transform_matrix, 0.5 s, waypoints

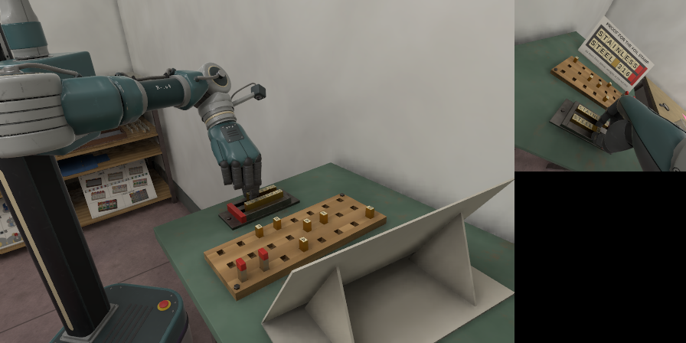R 566 -121 37, 3 -3 -100, 66 -75 4, 0, tips 15 36 125, 16 58 125, 6 45 66, -10 42 59, -22 41 54. Camera 738 -672 353, -24 87 -43, 97 23 -9
matrix: 0.754 0.656 0.027 0.566 0.656 -0.754 -0.034 -0.121 -0.002 0.044 -0.999 0.037; gripper: 0.000; thumb: 0.015 0.036 0.125; index: 0.016 0.058 0.125; middle: 0.006 0.045 0.066; ring: -0.010 0.042 0.059; little: -0.022 0.041 0.054

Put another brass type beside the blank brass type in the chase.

matrix: 0.754 0.657 0.028 0.566 0.657 -0.753 -0.033 -0.120 -0.001 0.043 -0.999 0.036; gripper: 0.001; thumb: 0.015 0.035 0.125; index: 0.016 0.059 0.125; ring: -0.011 0.042 0.059; little: -0.021 0.041 0.054
